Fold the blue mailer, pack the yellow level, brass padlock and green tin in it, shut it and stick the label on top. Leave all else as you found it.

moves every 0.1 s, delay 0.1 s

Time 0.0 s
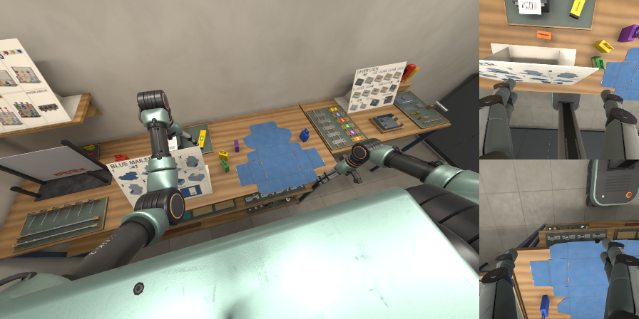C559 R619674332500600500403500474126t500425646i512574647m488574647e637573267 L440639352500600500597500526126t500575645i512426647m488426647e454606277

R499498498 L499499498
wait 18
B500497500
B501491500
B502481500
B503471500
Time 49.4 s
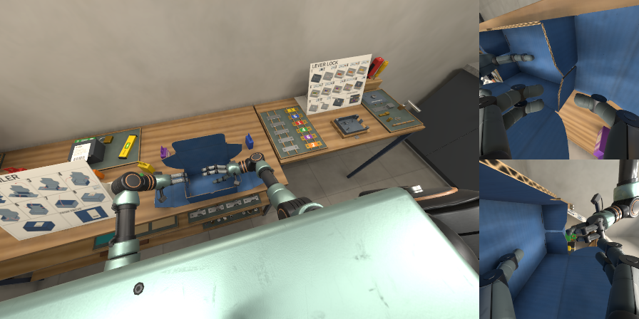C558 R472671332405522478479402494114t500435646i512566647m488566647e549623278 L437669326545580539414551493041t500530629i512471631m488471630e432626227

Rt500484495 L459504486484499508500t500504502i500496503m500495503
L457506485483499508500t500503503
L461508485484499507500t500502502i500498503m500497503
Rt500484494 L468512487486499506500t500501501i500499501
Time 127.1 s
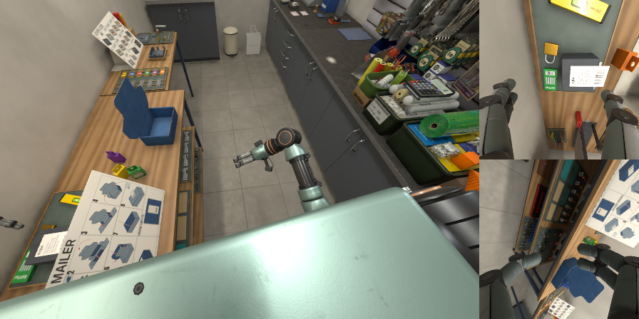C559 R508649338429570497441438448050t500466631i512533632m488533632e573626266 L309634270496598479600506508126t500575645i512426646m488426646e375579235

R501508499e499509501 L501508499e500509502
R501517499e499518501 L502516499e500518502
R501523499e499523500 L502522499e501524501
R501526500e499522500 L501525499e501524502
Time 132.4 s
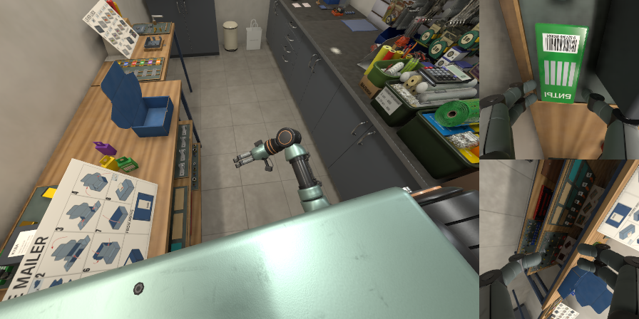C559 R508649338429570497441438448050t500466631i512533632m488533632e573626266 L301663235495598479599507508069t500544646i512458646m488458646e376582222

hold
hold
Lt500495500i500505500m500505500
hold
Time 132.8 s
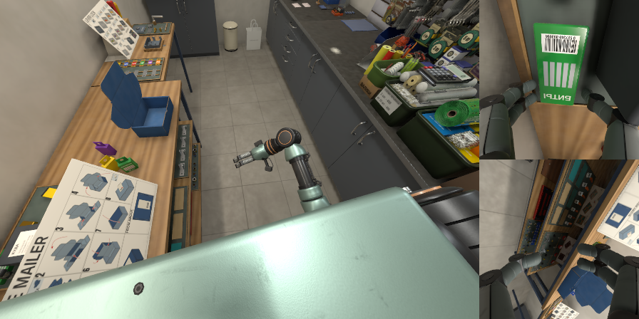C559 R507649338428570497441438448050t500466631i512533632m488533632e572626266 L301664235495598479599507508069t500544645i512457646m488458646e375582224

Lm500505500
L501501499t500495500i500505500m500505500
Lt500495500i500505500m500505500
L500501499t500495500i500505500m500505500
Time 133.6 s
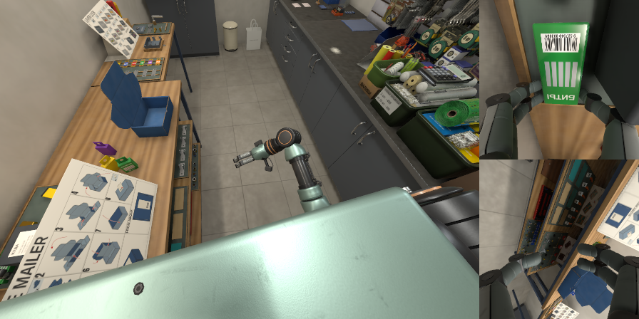C559 R507649338428570497441438448050t500466631i512533632m488533632e572626266 L301664235496598479599506508054t500539645i512468646m488469647e375582224

Lt500497500i500501500m500502500
Lt500489498i500507498m500507498
Lt500481496i500513497m500512497
Lt500478495i500514497m500514496
Lt500478495i500515497m500515496
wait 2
L499487500
L498473501
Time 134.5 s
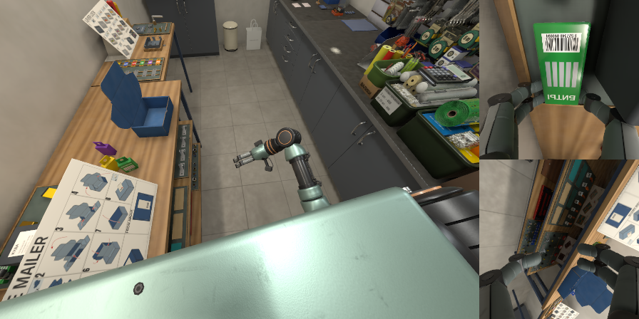C559 R507649338428570497441438448050t500466631i512533632m488533632e572626266 L301664235496598479599506508050t500537645i512470646m488471646e375582224

L498464502
L500465504
L500476504
hold
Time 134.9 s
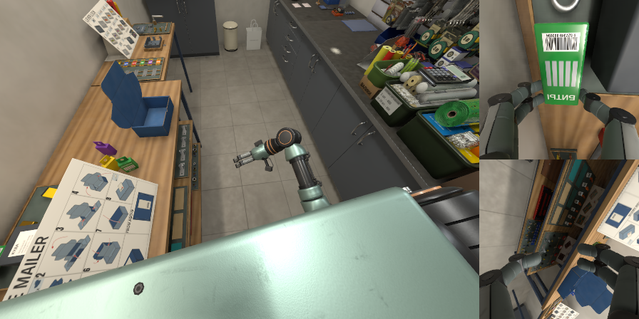C559 R508649338429570497441438448050t500466631i512533632m488533632e573626266 L300652237495598479599507508050t500537645i512469646m488471646e374577216

hold
hold
hold
hold
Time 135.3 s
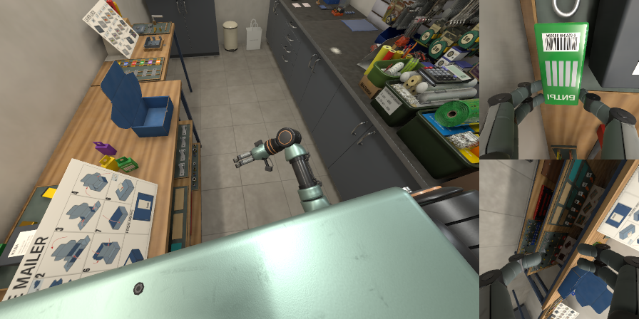C559 R508649338429570497441438448050t500466631i512533632m488533632e573626266 L300650237495598479599507508050t500537645i512469646m488471646e374576216

L503485512501501499500
L504474526501502498500
L507471540501504496500
L513474549500507494500
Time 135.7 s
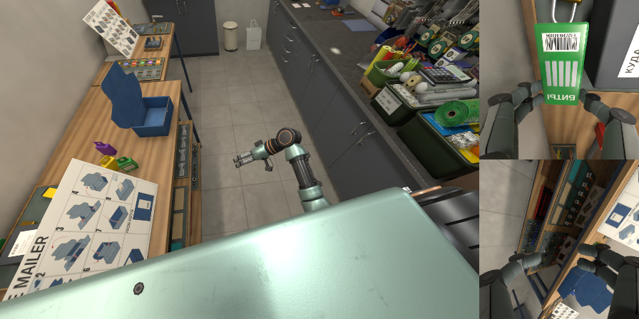C559 R508649338429570497441438448050t500466631i512533632m488533632e573626266 L300645243496598479600505507050t500537645i512469646m488471646e373575219

L519478555499510493500
L523482554499513494500
L526486554498515495500
L527488554497517496500
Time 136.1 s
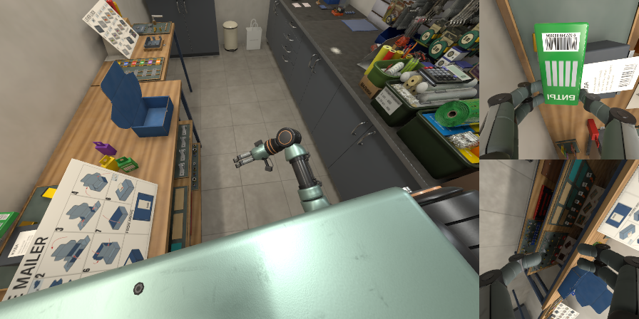C559 R508649338429570497441438448050t500466631i512533632m488533632e573626265 L307637264502598479600496493050t500537645i512469646m488471646e375577236

L529489555497519497500
L530490552497519498500
L533492552496520499500
L534493550496520500500
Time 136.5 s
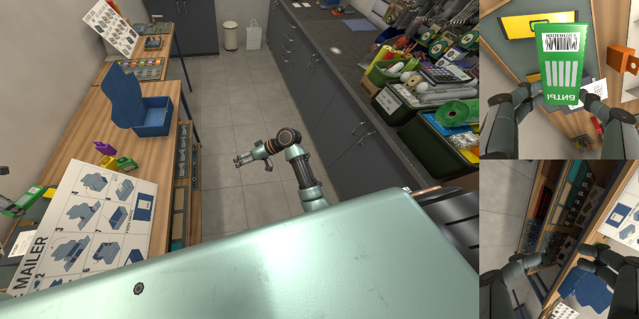C559 R508649338429570497441438448050t500466631i512533632m488533632e573626265 L318633287501596473594490467050t500537645i512469646m488471646e381579253

L537493550497521501500
L538494548498520502500
L540496545499520503500
L544498544500519503500
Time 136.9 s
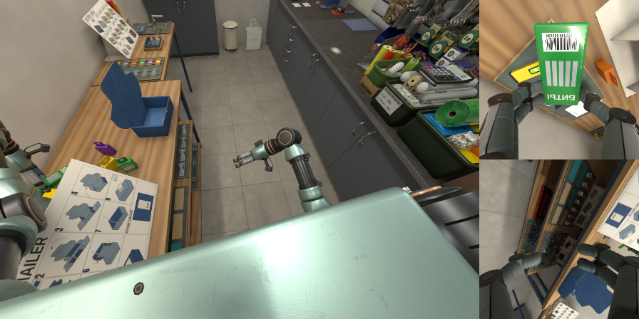C559 R508649338429570497441438448050t500466631i512533632m488533632e573626265 L332631308491595470580489441050t500537645i512469646m488471646e390583266

L547500540502518503500
L550501537504517503500
L552503531507516502500
L554505525510514501500
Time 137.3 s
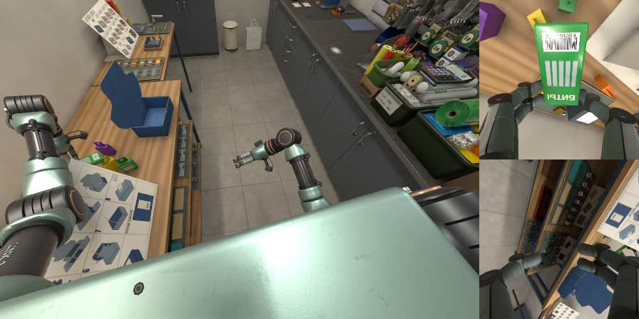C559 R507649338429570497441438448050t500466631i512533632m488533632e572626265 L351631327478595476562494422050t500537645i512469646m488471646e402591272

L558508518513513500500
L559508510516511499500
L560509502518510497500
L560509496519509495500
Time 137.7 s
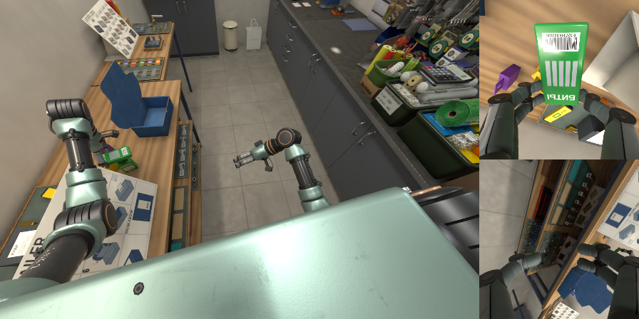C559 R507649338428570497441438448050t500466631i512533632m488533632e572626265 L374634335474597498546510412050t500537645i512469646m488471646e414606266

L560510490520509494500
L557509486520509494500
L552510485518508494500
L542509487514506495500
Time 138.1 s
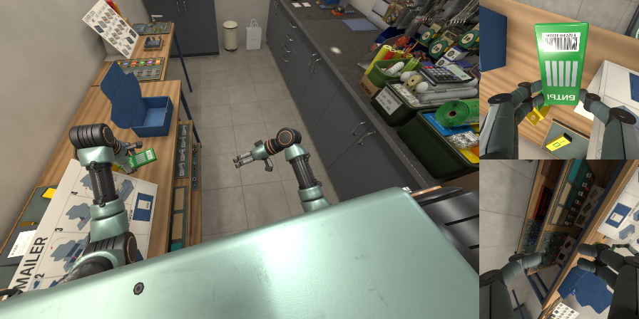C559 R507649338428570497441438448050t500466631i512533632m488533632e572626265 L399639333483595528535532412050t500537645i512470646m488471646e425620248

L523505492508503497500
hold
L500499500
hold
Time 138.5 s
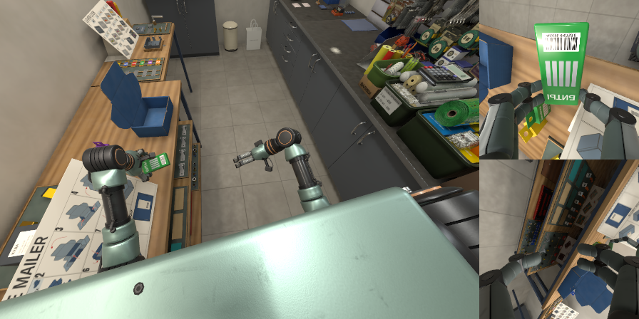C559 R507649338428570497441438448050t500466631i512533632m488533632e572626266 L411642330488591541532542415050t500537645i512470646m488471646e432625237

hold
hold
hold
L499499499
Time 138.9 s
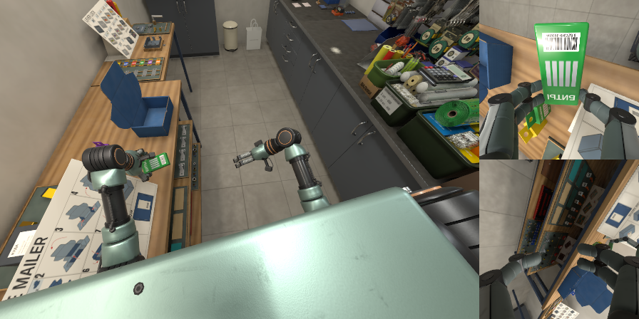C559 R507649338428570497441438448050t500466631i512533632m488533632e572626265 L411642330489591541532542415050t500537645i512470646m488471646e432624237

L499499499
hold
hold
R500497499 L501496499
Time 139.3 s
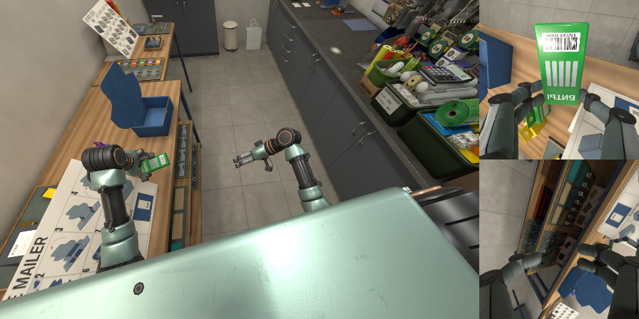C559 R507649338428570497441438448050t500466631i512533632m488533632e572626265 L410642330489591541532542415050t500537645i512470646m488471646e432624237

R500492499e500493501 L501491499e500493500
R500487499e500487500 L501487499e500487499
R501487499e500486500 L500487498e500486499
R501493498 L500493498
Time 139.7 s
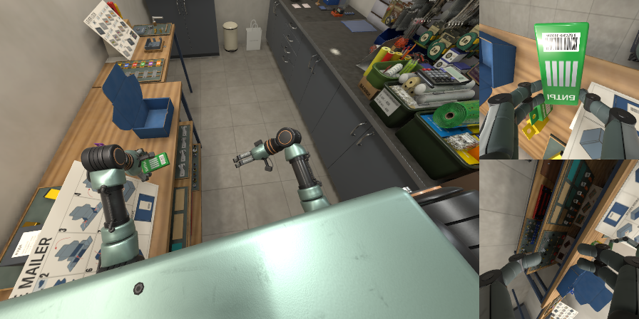C559 R507649338428570497441438448050t500466631i512533632m488533632e572627265 L410642330489591541532542415050t500537645i512470646m488471646e432625237

hold
hold
R500499500
hold
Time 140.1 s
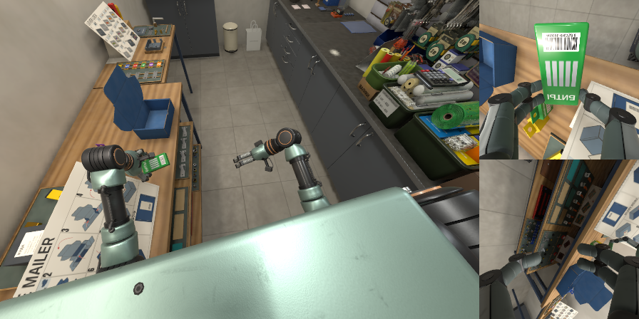C559 R507649338429570497441438448050t500466631i512533632m488533632e572626265 L410642330489591541532542415050t500537645i512470646m488471646e432624237

B501500500
B507498502
B517495506
B530492511
